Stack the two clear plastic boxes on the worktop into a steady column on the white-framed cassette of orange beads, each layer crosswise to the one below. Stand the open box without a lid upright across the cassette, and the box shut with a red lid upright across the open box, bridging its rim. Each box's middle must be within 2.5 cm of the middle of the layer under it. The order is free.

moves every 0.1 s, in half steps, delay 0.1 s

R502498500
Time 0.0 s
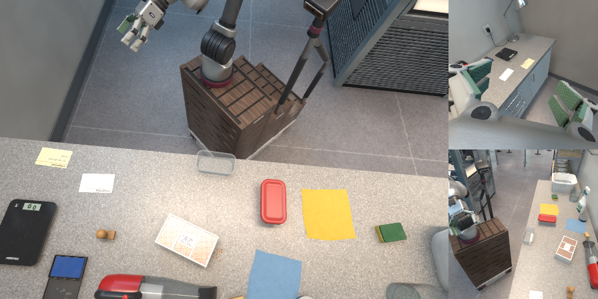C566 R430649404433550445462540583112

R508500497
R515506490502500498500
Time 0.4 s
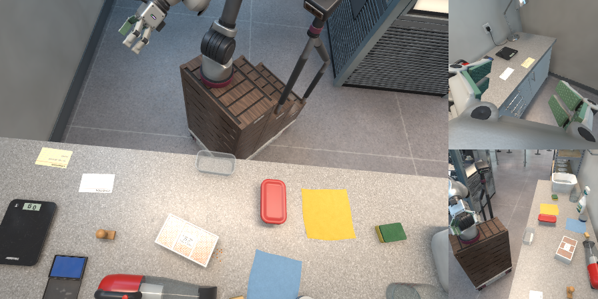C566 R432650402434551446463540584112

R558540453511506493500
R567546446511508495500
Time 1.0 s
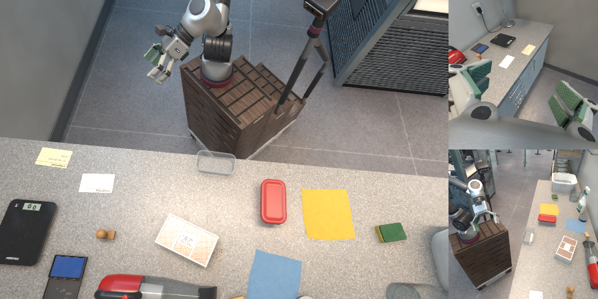C566 R452664386430559460473530591112

R582554435509514507500
R582554435509514507500
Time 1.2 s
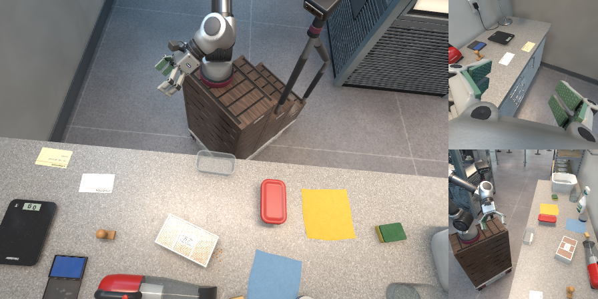C566 R460670379426558466477527594112

R580554435509514507500
R580554435509514505500
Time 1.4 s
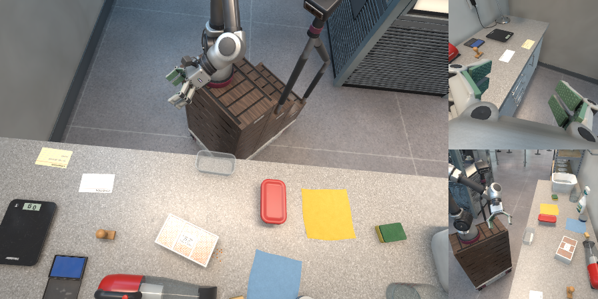C566 R469675373422556471481523595112

R580554437512514503500
R580552437512514503500
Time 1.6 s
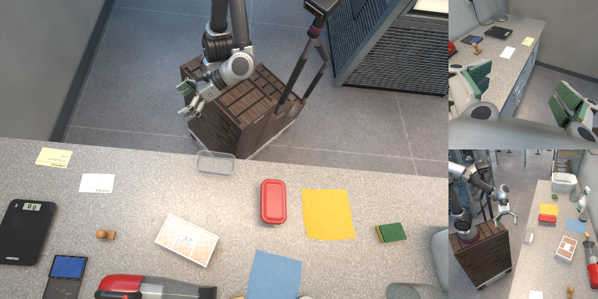C566 R477681366420555477486520597112

R580552437510514501500
R580552437510514499500
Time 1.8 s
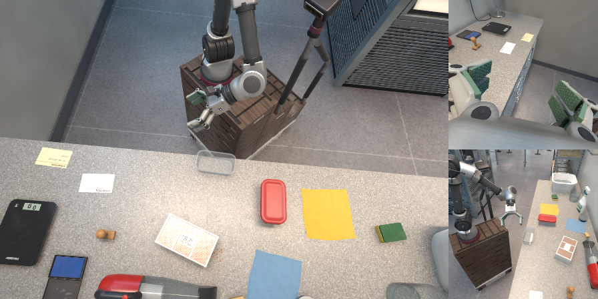C566 R485687359418555484491516598112

R578552437510514499500
R578552437510512499500
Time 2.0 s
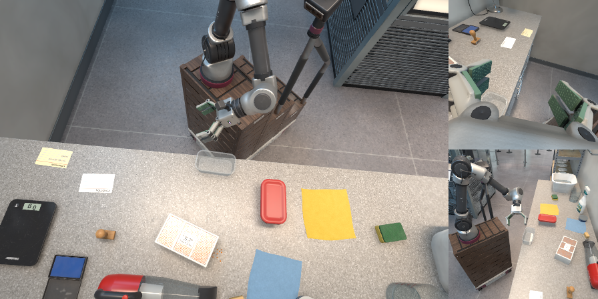C566 R494693353417555490496512599112

R578552439510512499500
R580552439510512497500
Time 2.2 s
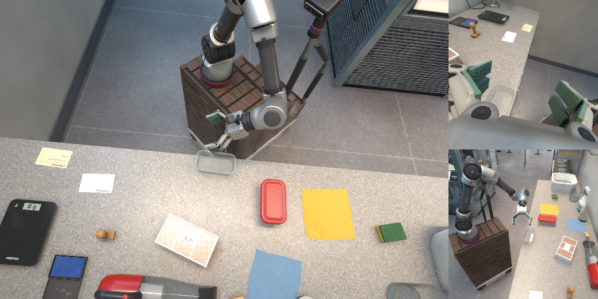C566 R502698346417555496501508600112

R576550441508512497500
R567544448506512497500
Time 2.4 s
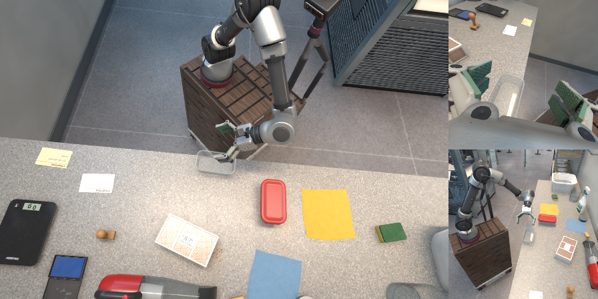C566 R511704339417556502506504600112

R551534460506508497500
R536522472504504497500
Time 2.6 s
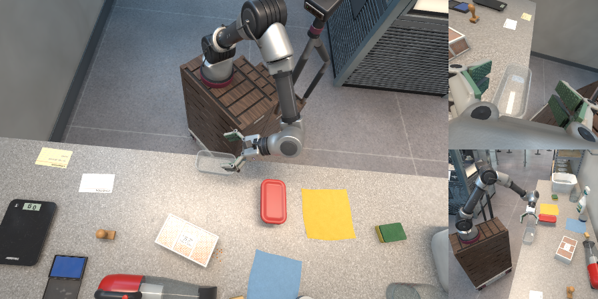C566 R517709334418557507510502599112

R520510486502502498500
hold
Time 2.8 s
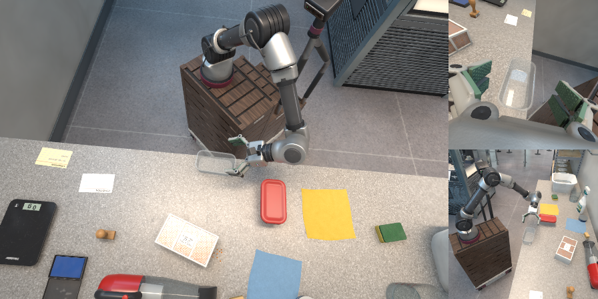C566 R520711331419557509511500599112

hold
hold
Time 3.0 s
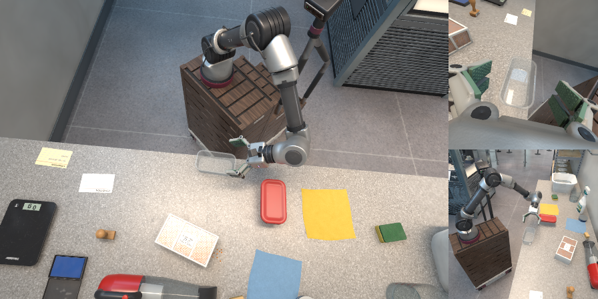C566 R521712331419557510512499599112

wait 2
R500494504
R499492506
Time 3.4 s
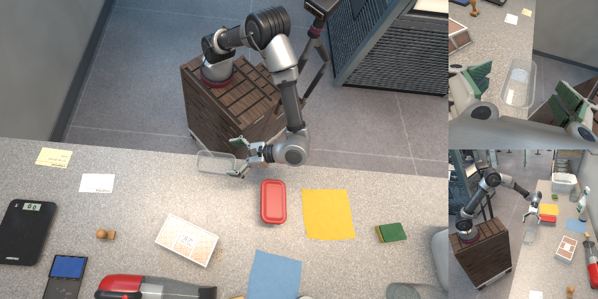C566 R521712331419557510512500599112

hold
hold
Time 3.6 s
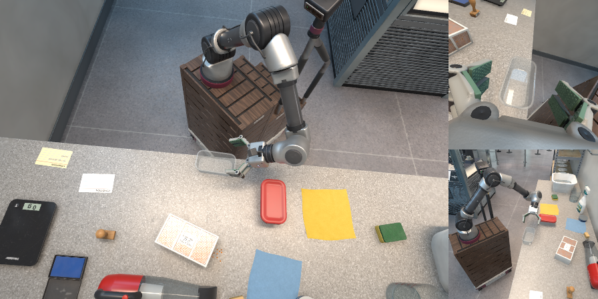C566 R521711331419557510512500599112

hold
R494512503
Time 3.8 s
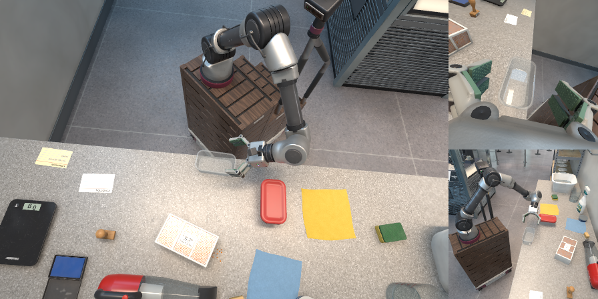C566 R521711331419557510512500599112

R485528504
R473546507
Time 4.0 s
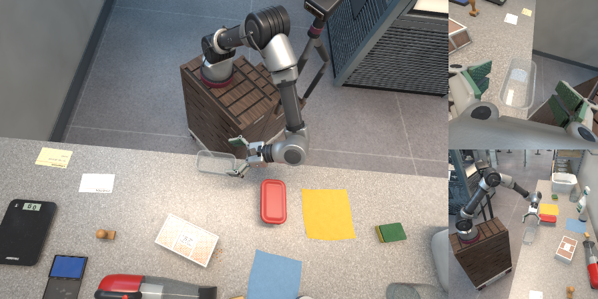C566 R520713331419557510512500599112

R465556510
R452556510
